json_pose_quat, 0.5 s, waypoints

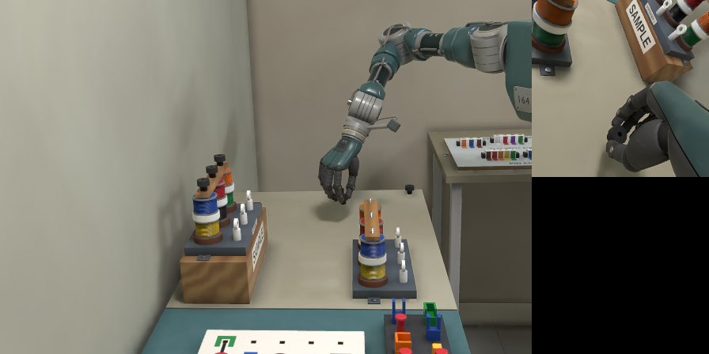R 419 -275 72, 1 0 -100, 95 32 1, 17, tips 15 31 124, 21 62 125, 3 63 125, -12 56 122, -28 58 109. Base. Camera 1220 1091 620, -38 -87 -30, -91 42 -6
{"arm": {"position": [0.419, -0.275, 0.072], "rotation": [0.003, 0.584, 0.812, 0.002], "gripper": 0.017, "thumb": [0.015, 0.031, 0.124], "index": [0.021, 0.062, 0.125], "middle": [0.003, 0.063, 0.125], "ring": [-0.012, 0.056, 0.122], "little": [-0.028, 0.058, 0.109]}, "base": [0.000, 0.000, 0.000]}

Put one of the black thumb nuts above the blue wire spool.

{"arm": {"position": [0.461, -0.172, 0.130], "rotation": [0.003, 0.583, 0.812, 0.001], "gripper": 0.002, "thumb": [0.016, 0.043, 0.121], "index": [0.020, 0.055, 0.123], "middle": [0.004, 0.058, 0.123]}}
